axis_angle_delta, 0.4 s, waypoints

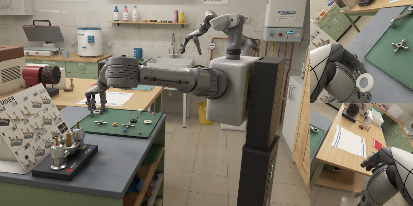R 446 -401 1237, 0 0 -100, 100 0 0, 104, tips 9 -10 133, 25 112 135, 7 113 135, -11 113 131. L 591 324 1016, 0 -1 -100, -100 5 0, 35, tips 14 -23 134, 26 -75 135, 7 -75 135, -11 -46 61. Base. Camera -352 1360 1464, 49 -82 -28, -86 -52 2

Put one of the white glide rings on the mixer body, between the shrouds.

right position: 0.0 0.1 0.0; rotation: -0.82 -0.56 -0.08 0.1
left position: -3.6 14.2 3.2; rotation: 0.02 0.04 1.00 13.1; gripper: 2.1; thumb: 0.0 -1.1 -0.2; index: -0.1 0.6 -0.1; middle: 0.0 0.5 -0.2; ring: 0.0 0.0 0.0
base: 0.0 0.0 0.0
